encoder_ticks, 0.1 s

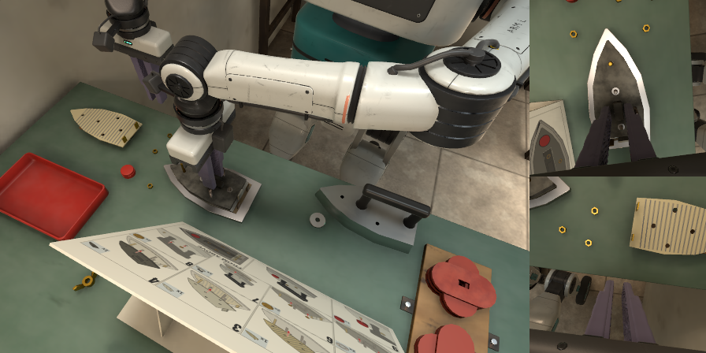R joints 111 83 -119 128 -92 83 37, 330 -351 54, 0 0 -100, 13 -99 0, 13. L joints 92 -10 -99 68 -85 83 -5, 437 -115 53, 0 0 -100, -99 -13 0, 21. Torso joints 316. Base. Camera 666 118 580, -46 -24 -86, -52 85 4
3315,2992,699,3505,999,2989,2471,13,3096,1939,927,2825,1084,2989,1987,21,316,0,0,2048

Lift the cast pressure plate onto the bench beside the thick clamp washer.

3315,2992,699,3505,999,2989,2471,13,3079,1943,914,2830,1070,2968,1995,21,316,0,0,2048
